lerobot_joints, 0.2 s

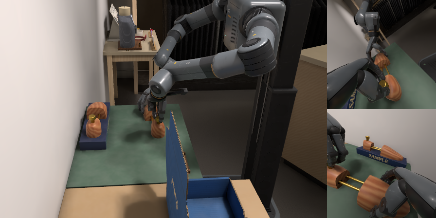R joints 49 45 -76 104 -155 43 -90, 464 42 29, -6 42 -91, 99 14 0, 76, tips 17 1 124, 28 93 125, 6 94 125, -17 93 121. L joints 36 84 -61 123 100 -39 -45, 441 211 84, 0 0 -100, -20 98 0, 20, tips 22 -27 123, 25 -65 125, 6 -63 124, -14 -43 56. Torso joints 713. Base. Camera 475 1337 703, -4 -89 -46, -100 4 2
{"right_j1.pos": 48.9, "right_j2.pos": 45.0, "right_j3.pos": -76.0, "right_j4.pos": 104.4, "right_j5.pos": -154.8, "right_j6.pos": 42.6, "right_j7.pos": -89.8, "right_grip.pos": 79, "right_thumb_x.pos": 17.1, "right_thumb_y.pos": 0.7, "right_thumb_z.pos": 123.7, "right_index_x.pos": 27.8, "right_index_y.pos": 93.2, "right_index_z.pos": 124.9, "right_middle_x.pos": 5.6, "right_middle_y.pos": 93.9, "right_middle_z.pos": 124.7, "right_ring_x.pos": -16.7, "right_ring_y.pos": 92.5, "right_ring_z.pos": 121.1, "left_j1.pos": 35.9, "left_j2.pos": 83.6, "left_j3.pos": -60.9, "left_j4.pos": 122.6, "left_j5.pos": 99.8, "left_j6.pos": -38.8, "left_j7.pos": -44.9, "left_grip.pos": 21, "left_thumb_x.pos": 21.8, "left_thumb_y.pos": -27.5, "left_thumb_z.pos": 123.2, "left_index_x.pos": 25.1, "left_index_y.pos": -64.8, "left_index_z.pos": 124.7, "left_middle_x.pos": 5.6, "left_middle_y.pos": -62.8, "left_middle_z.pos": 124.3, "left_ring_x.pos": -13.6, "left_ring_y.pos": -43.0, "left_ring_z.pos": 56.3, "t1.pos": 712.7, "forward.pos": 0.0, "left.pos": 0.0, "turn_left.pos": 0.0}

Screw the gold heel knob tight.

{"right_j1.pos": 49.0, "right_j2.pos": 44.9, "right_j3.pos": -76.0, "right_j4.pos": 104.2, "right_j5.pos": -154.6, "right_j6.pos": 42.6, "right_j7.pos": -89.9, "right_grip.pos": 64, "right_thumb_x.pos": 19.7, "right_thumb_y.pos": 35.7, "right_thumb_z.pos": 120.9, "right_index_x.pos": 30.8, "right_index_y.pos": 74.1, "right_index_z.pos": 124.8, "right_middle_x.pos": 4.6, "right_middle_y.pos": 82.8, "right_middle_z.pos": 123.8, "right_ring_x.pos": -21.7, "right_ring_y.pos": 87.6, "right_ring_z.pos": 121.1, "left_j1.pos": 33.1, "left_j2.pos": 86.1, "left_j3.pos": -62.5, "left_j4.pos": 127.0, "left_j5.pos": 84.9, "left_j6.pos": -31.0, "left_j7.pos": -23.9, "left_grip.pos": 24, "left_thumb_x.pos": 21.8, "left_thumb_y.pos": -26.1, "left_thumb_z.pos": 123.1, "left_index_x.pos": 25.1, "left_index_y.pos": -67.9, "left_index_z.pos": 124.8, "left_middle_x.pos": 5.6, "left_middle_y.pos": -65.8, "left_middle_z.pos": 124.3, "left_ring_x.pos": -13.5, "left_ring_y.pos": -43.1, "left_ring_z.pos": 56.2, "t1.pos": 712.5, "forward.pos": 0.0, "left.pos": 0.1, "turn_left.pos": 0.0}
